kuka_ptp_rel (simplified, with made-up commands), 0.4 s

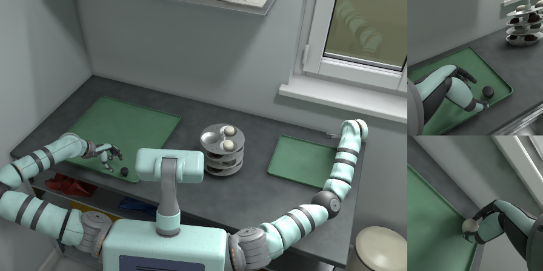R joints 79 71 -8 48 83 -94 27, 694 -580 47, 0 0 -100, 97 -26 0, 17, tips 13 19 104, 13 60 105, 6 37 58. L joints 83 119 -55 126 140 -46 30, 491 268 68, -13 -46 -88, -97 26 0, 33, tips 13 -8 104, 13 -70 105, 5 -36 62. Torso joints 65. Base. Camera -476 -177 1155, 73 9 -68, 12 -99 0

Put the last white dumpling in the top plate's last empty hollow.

R: PTP_REL {A1 -4.15, A2 3.73, A3 2.65, A4 19.06, A5 11.88, A6 -13.03, A7 13.51}
R: GRIP(1.2)
R: SET_middle({middle_x 0.0, middle_y 0.1, middle_z -2.3})
L: PTP_REL {A1 -0.02, A2 -0.07, A3 0.05, A4 -0.03, A5 -0.08, A6 -0.04, A7 0.11}
L: GRIP(33.2)
